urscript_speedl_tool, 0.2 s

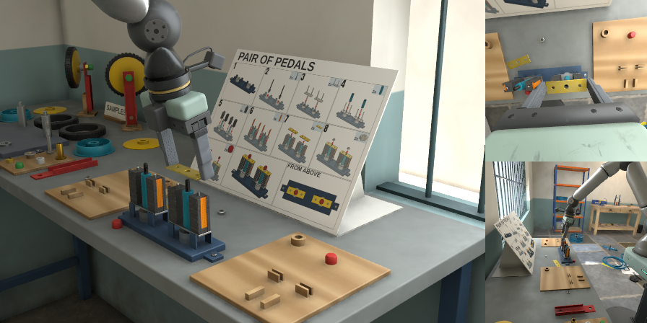R -90 296 918, 16 98 15, 67 0 -75, 81. Camera 1196, 0 30 95, 100 1 0

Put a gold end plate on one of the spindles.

speedl(in_tool([-0.006, -0.002, 0.006, -0.02, 0.04, 0.04]), a=5)
rq_move(90)
